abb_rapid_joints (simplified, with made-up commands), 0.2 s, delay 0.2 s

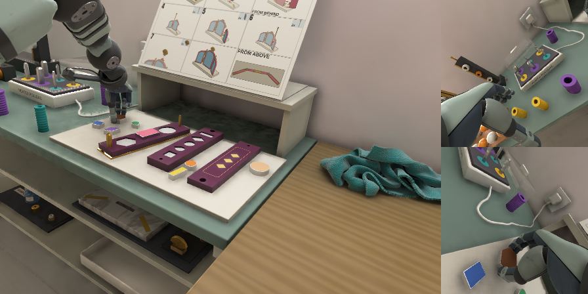R joints 129 29 40 92 32 -7 -42, 607 -178 785, 0 -1 -100, 95 31 0, 36, tips 13 15 105, 20 63 105, 5 63 105, -8 34 53. L joints 170 -16 -27 116 -32 -20 3, 485 242 932, 0 0 -100, -100 0 0, 81, tips 13 10 103, 18 -89 104, 3 -89 105, -11 -90 102. Torso joints 512. Base. Camera -48 -674 1096, 86 27 -43, 34 -94 9
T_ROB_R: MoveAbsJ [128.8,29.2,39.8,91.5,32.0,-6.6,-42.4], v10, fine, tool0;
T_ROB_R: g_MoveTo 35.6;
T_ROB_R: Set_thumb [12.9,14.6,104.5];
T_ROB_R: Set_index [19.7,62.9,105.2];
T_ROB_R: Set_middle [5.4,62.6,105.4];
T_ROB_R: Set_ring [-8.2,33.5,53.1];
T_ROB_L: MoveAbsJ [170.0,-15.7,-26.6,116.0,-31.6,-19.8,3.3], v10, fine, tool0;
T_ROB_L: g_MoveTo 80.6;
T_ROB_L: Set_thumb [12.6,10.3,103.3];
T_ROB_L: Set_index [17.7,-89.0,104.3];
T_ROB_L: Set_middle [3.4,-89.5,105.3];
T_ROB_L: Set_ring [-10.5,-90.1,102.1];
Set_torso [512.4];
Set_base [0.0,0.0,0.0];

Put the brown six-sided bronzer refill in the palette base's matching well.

T_ROB_R: MoveAbsJ [132.2,31.0,39.3,93.0,32.1,-9.1,-45.1], v100, fine, tool0;
T_ROB_R: g_MoveTo 20.3;
T_ROB_R: Set_thumb [13.9,27.5,102.5];
T_ROB_R: Set_index [19.7,55.9,104.2];
T_ROB_R: Set_middle [5.4,54.6,103.4];
T_ROB_R: Set_ring [-8.2,33.5,50.4];
T_ROB_L: MoveAbsJ [170.1,-15.8,-26.6,116.1,-31.6,-19.8,3.3], v10, fine, tool0;
Set_base [0.1,0.1,0.0];
